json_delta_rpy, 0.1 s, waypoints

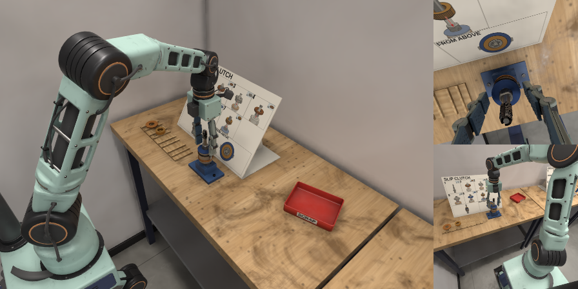R 500 82 121, 0 0 -100, 2 -100 0, 64. Base. Camera 63 -564 722, 47 63 -61, 80 -60 0

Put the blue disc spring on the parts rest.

{"arm": {"position": {"x": -0.2, "y": 1.5, "z": -1.8}, "rotation": {"roll": -0.2, "pitch": -0.1, "yaw": 0.0}}, "base": {"forward": -0.1, "left": 0.0, "turn_left": 0.0}}
